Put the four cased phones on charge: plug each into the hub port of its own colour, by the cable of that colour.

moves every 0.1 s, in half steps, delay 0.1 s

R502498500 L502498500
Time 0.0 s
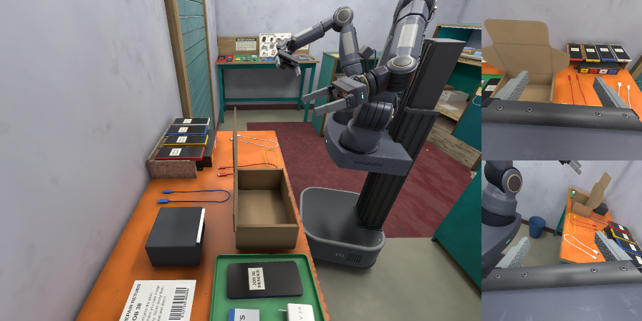C533 R561557537498531405410459488110e632506586 L548552401406533499500505600110e638497461

B500505504
B501517512
L501502494 B502532524
B503545534
B503554540
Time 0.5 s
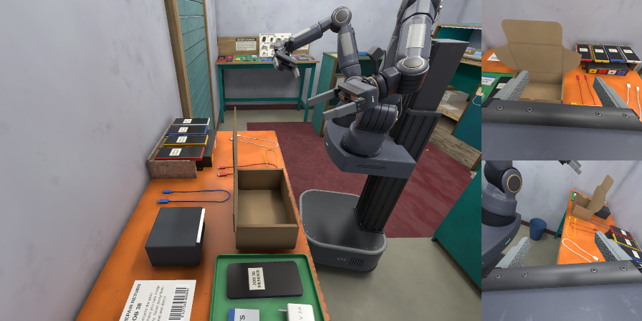C533 R556557524503531405410459484110e627506579 L550552387406533494495506600110e637497454

B503555540
B502551539
B502541532
B502529522
B501513510
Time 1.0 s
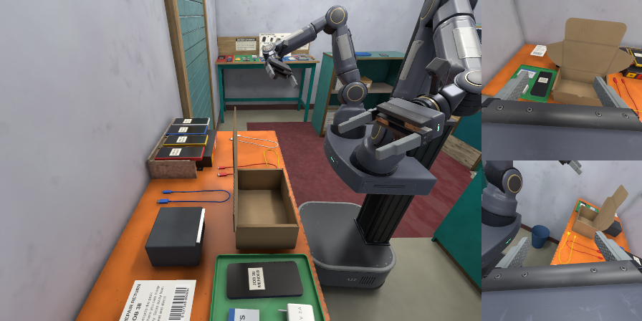C533 R546557483516531406413459471110e608506548 L559553347408533481482505598110e636497426

B504508506
R503500507 B513513511
B523525520
B531536527
B535542531
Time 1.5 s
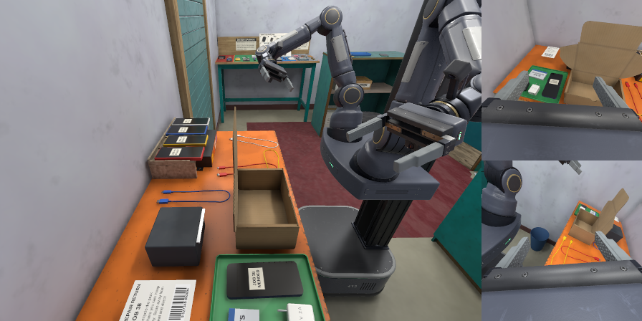C533 R538557470521531407415459467110e598506537 L558552335409533476477506597110e632497417

B537545534
B536544534
B534540531
B528533526
B521525519
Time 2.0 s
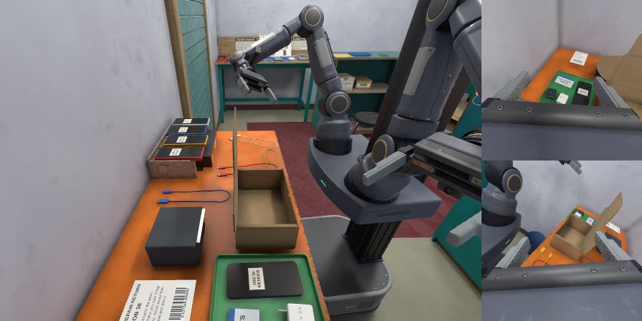C533 R517558434532531410420459457110e569506508 L553553302412533466465505594110e618497393

B511514511
hold
hold
hold
hold
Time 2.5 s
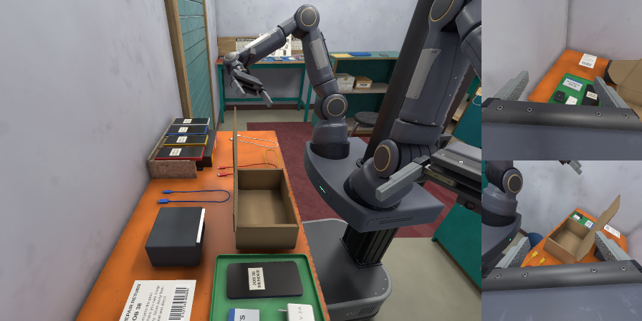C533 R514557427534531411421459455110e562506499 L554552296413533463463506593110e614497386

hold
hold
hold
R500510512509500508460
R496526524522498516460
R491542539534496526460
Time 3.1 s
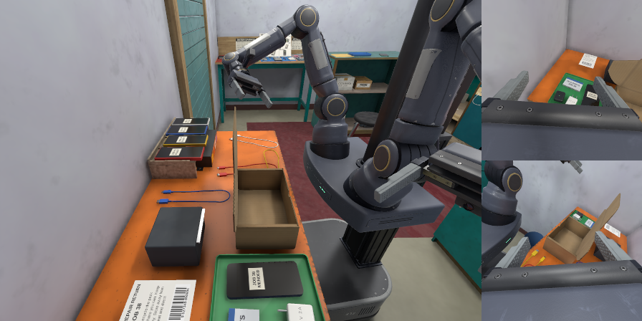C533 R514558427534534412422458454110e562506499 L553552295413533463463505593110e614497386

R487556551545494536500
R488560557548494539500
R486560559550496539460
R483560562552496541460
R483556562550494541460
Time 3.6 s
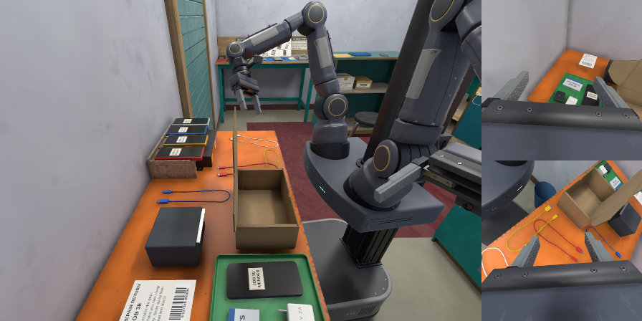C533 R510573440520573435437459434070e569503498 L553552295413533463463505593110e614497386

R483556564550494539500
R481556564552496539500
R481552564552496539500
R481550564552494541500
R481548566552494541500
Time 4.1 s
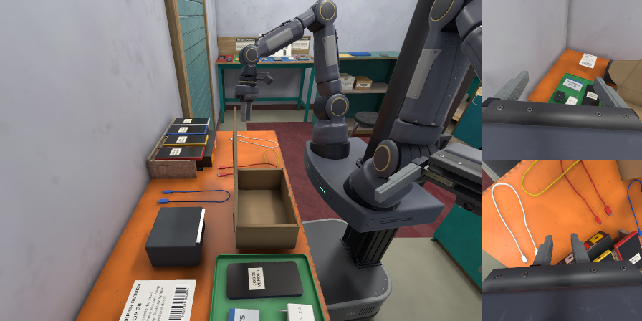C533 R505589457491597477453475415030e577501498 L553552295413533463463505593110e614497386

R481548564550496539500
R481550556543496534500
R483552542532496526500
R488544524518498513500
R492532509
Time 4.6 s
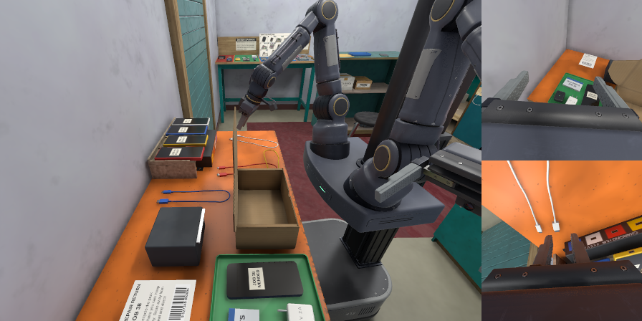C533 R500602472460590515462498408030e576501495 L554552295413533463463505593110e614497386

R497516504
hold
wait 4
R502498500
hold
hold
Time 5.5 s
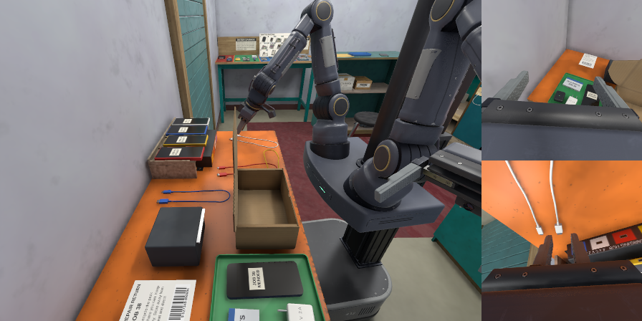C533 R499607474458589517462500407030e572501494 L553552295413533463463505593110e614497386

R495512505
R488528512
R481544517500498502500
R477550518
R481542515
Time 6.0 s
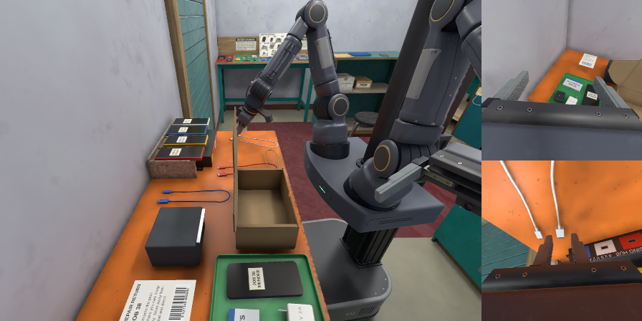C533 R495614476458589517463500407030e567502492 L553552295413533463463505593110e614497386

R488528508
R496512501
R500502500
hold
R502498500500500500470
hold
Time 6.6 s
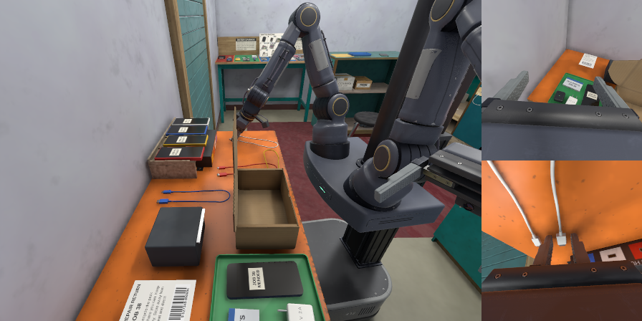C533 R493619478458589517463500407030e560504490 L553552295413533463463505593110e614497386

hold
hold
hold
hold
hold
hold
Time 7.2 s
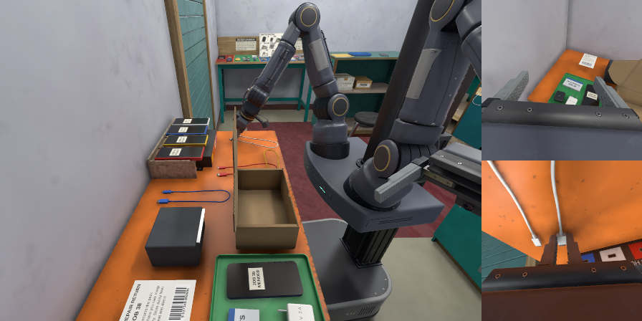C533 R493619478458589517463500407015e560504490 L553552295413533463463505593110e614497386

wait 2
R503476494500496500500
R501456482500490500500
R494454448500472500500
R484466416500456500500
R470488416500454500500
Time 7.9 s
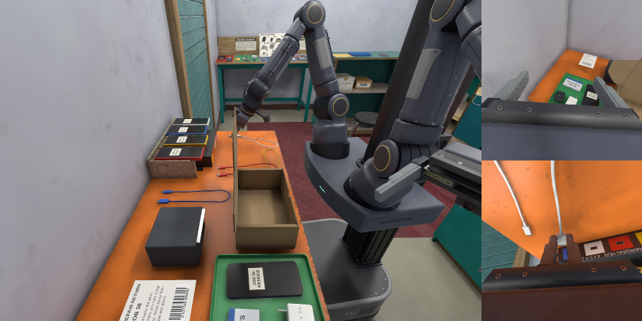C533 R492611470456589510477500403015e565503492 L554552295413533463463505593110e614497386

R459506430500462500500
R462518461500478500500
R472520487
R484512499
hold
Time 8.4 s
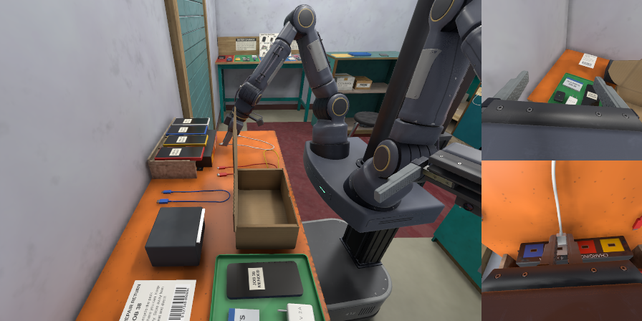C533 R483614458455589500500500400015e556506489 L553552295413533463463505593110e614497386

hold
hold
hold
R497500508
R491500515
R490500511
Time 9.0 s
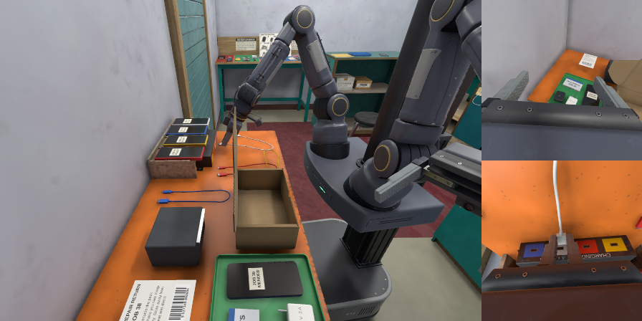C533 R482614459455589500499500400015e555506489 L553552295413533463463505593110e614497386

R489498504
R490498500
R492500501
R490500500
R488498500
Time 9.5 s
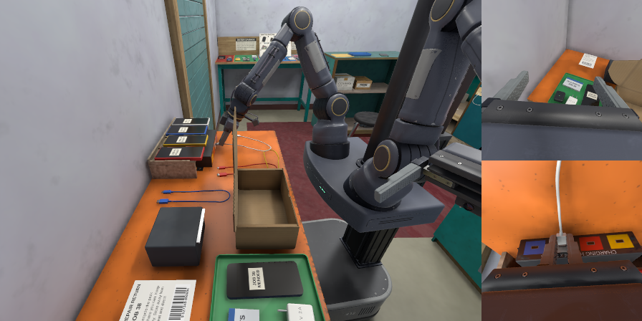C533 R479614460455589500499500400015e553507489 L553552295413533463463505593110e614497386

R486498500
R480500501
R478500500
R476500500
R482498501
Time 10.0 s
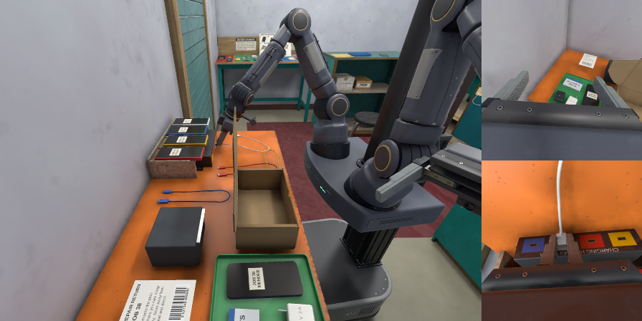C533 R477614460456590501499500400015e552509490 L554552295413533463463505593110e614497386

hold
R482498499
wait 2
R488498500
R494498499
R502498500
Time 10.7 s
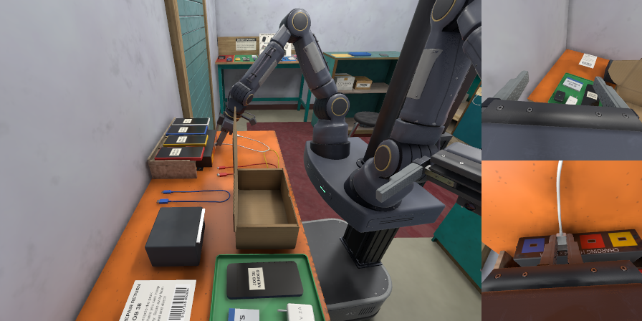C533 R477614460457590501499501400015e551509490 L554552295413533463463505593110e614497386

R506498499
R508498499
hold
hold
R502498500500500500500
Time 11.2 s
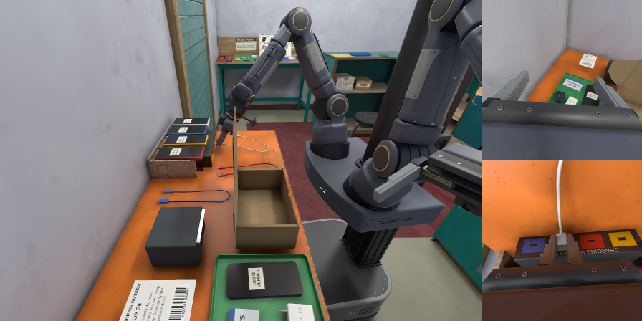C533 R477614460454589500499500400015e552508489 L553552295413533463463505593110e614497386

hold
hold
hold
R502498500
hold
hold
hold
R502498500500500500510
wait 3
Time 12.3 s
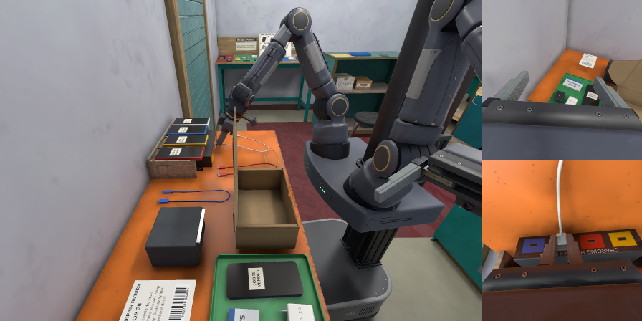C533 R477614460455589500499500400015e552508489 L553552295413533463463505593110e614497386

hold
hold
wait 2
R514480500
R529456499500500500503
R537430498
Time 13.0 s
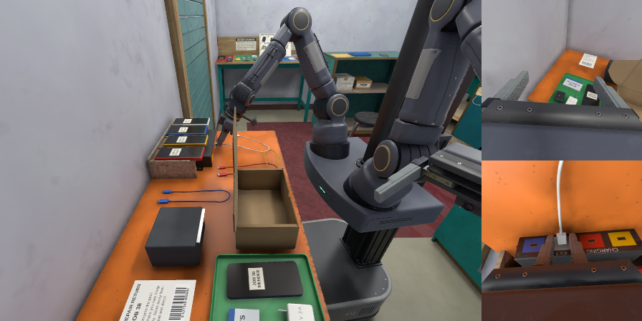C533 R478613460455589501499500400025e554507490 L553552295413533463463505593110e614497386

R538414502500502500500
R543414519500508500500
R552430541500516500500
R558462565498526500500
R559490581500534500500
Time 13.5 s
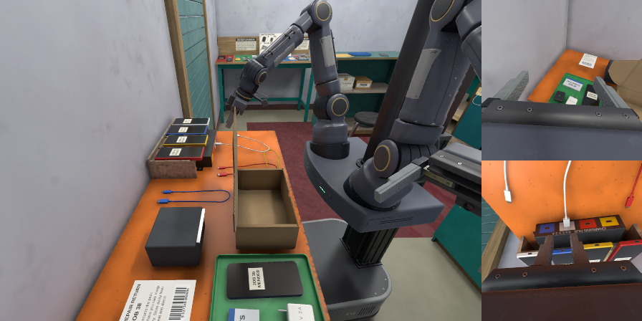C533 R489593464454589503493500400028e574501496 L553552295413533463463505593110e614497386

R560510589500538498500
R555522582500536498500
R535546557500524500500
R513566531500512500500
R502562512
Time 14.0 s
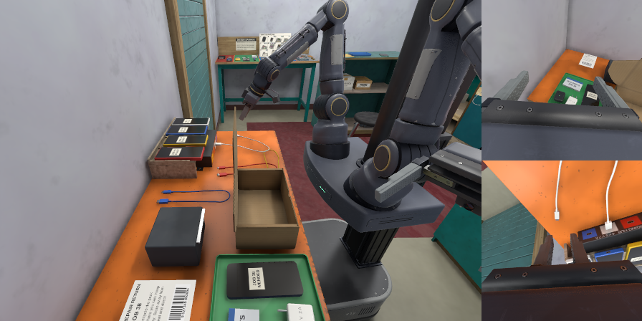C533 R503597484457589516464499407028e587500500 L554552295413533463463505593110e614497386

R499542504
R500520500
hold
hold
hold
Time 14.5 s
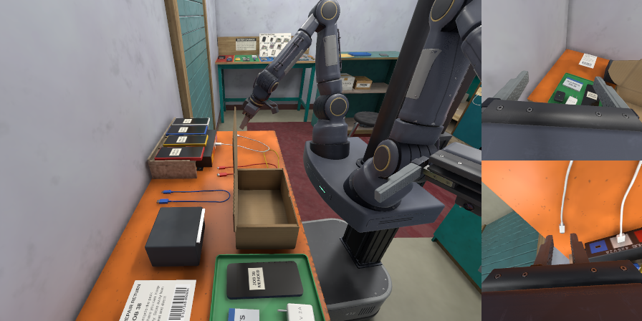C533 R503607486458589517463500407028e580501499 L553552295413533463463505593110e614497386

R493512503500502500500
R485528506500506500500
R476544508500508500500
R474550510500506500500
R480540509
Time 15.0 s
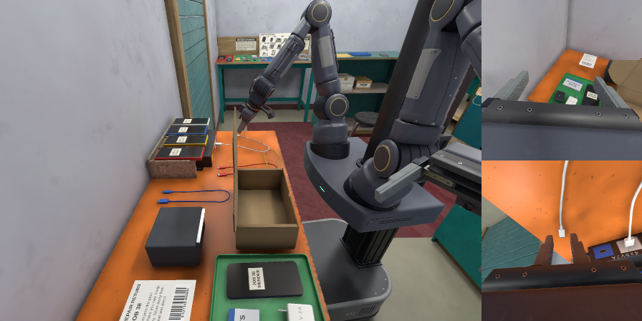C533 R499614487459589518459500409028e572502497 L554552295413533463463505593110e614497386

R489526506
R495512503
hold
hold
R502498500500500500472
hold
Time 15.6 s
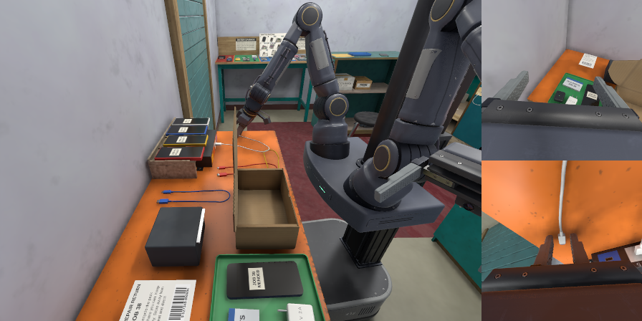C533 R497619488459589519458500409028e564504496 L553552295413533463463505593110e614497386

hold
hold
hold
hold
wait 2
R502480498
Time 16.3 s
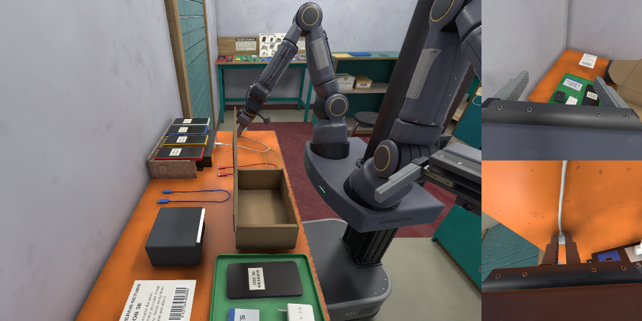C533 R497619488459589519458500409011e564504496 L553552295413533463463505593110e614497386

R502460498
R487442496500488502500
R466428496500474500500
R452422498500466500500
R444424497500460500500
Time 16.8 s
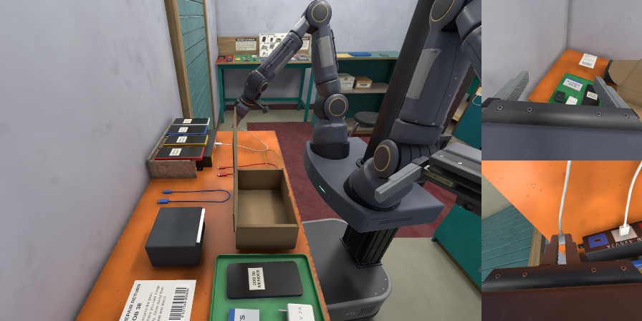C533 R492605488457589513469500405011e572502498 L554552295413533463463505593110e614497386

R440428496500458500500
R440438496500460500500
R450488496500474500500
R462538498
R474548500
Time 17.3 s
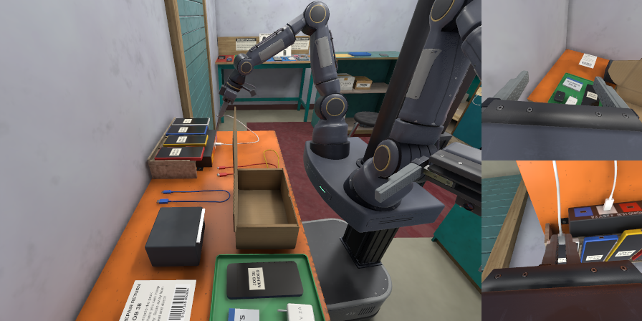C533 R477595487455590500499499400011e572503501 L554552295413533463463505593110e614497386

R486532502
R496514501
hold
hold
hold
R496498499
